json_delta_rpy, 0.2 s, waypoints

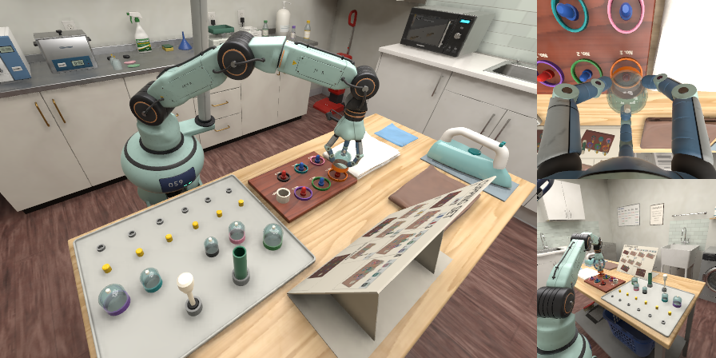R 475 430 98, -1 0 -100, 50 87 0, 51, tips 0 -32 146, 29 16 146, -31 16 146. Base. Camera 872 -198 588, -60 47 -65, 60 80 4

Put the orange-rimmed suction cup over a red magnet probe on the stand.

{"arm": {"position": {"x": -1.0, "y": -0.5, "z": -25.9}, "grip": 0.26, "thumb": {"thumb_x": 0.0, "thumb_y": 15.2, "thumb_z": -5.4}, "index": {"index_x": -21.0, "index_y": -13.0, "index_z": -9.0}, "middle": {"middle_x": 21.4, "middle_y": -12.5, "middle_z": -9.0}}, "base": {"forward": 0.3, "left": -0.1, "turn_left": 0.0}}
